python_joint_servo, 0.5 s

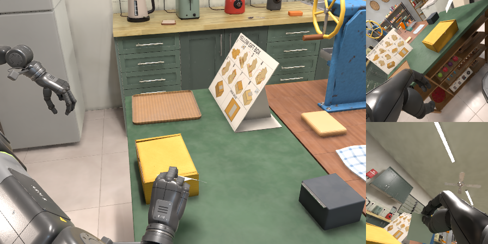R joints 21 88 -76 113 64 72 2, 357 -312 178, 78 58 -23, 24 6 97, 0, tips 15 43 123, 23 50 125, 6 52 125, -11 43 56, -22 42 51. L joints 68 87 -75 127 87 -47 -7, 357 287 139, 1 0 -100, -71 71 0, 30, tips 15 -24 124, 24 -69 125, 6 -69 126, -10 -40 66, -21 -39 60. Torso joints 347. Base. Camera -41 -816 688, 58 66 -49, 74 -67 -3
right.servo_j([0.367, 1.542, -1.320, 1.971, 1.121, 1.259, 0.033])
right.gripper.move(0.000)
right.move_thumb(0.015, 0.043, 0.123)
right.move_index(0.023, 0.050, 0.125)
right.move_middle(0.006, 0.052, 0.125)
right.move_ring(-0.011, 0.043, 0.056)
right.move_little(-0.022, 0.042, 0.051)
left.servo_j([1.179, 1.511, -1.315, 2.208, 1.526, -0.822, -0.115])
left.gripper.move(0.030)
left.move_thumb(0.015, -0.024, 0.124)
left.move_index(0.024, -0.069, 0.125)
left.move_middle(0.006, -0.069, 0.126)
left.move_ring(-0.010, -0.040, 0.066)
left.move_little(-0.021, -0.039, 0.060)
torso.move(0.347)
base.move(0.000, 0.000, 0.000)

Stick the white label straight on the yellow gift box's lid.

right.servo_j([0.335, 1.557, -1.344, 2.016, 1.050, 1.286, 0.027])
right.move_thumb(0.019, 0.069, 0.109)
right.move_index(0.018, 0.031, 0.115)
right.move_middle(0.004, 0.038, 0.116)
right.move_ring(-0.011, 0.044, 0.055)
left.servo_j([1.159, 1.589, -1.319, 2.274, 1.543, -0.796, -0.128])
left.move_index(0.024, -0.070, 0.126)
left.move_ring(-0.010, -0.041, 0.066)
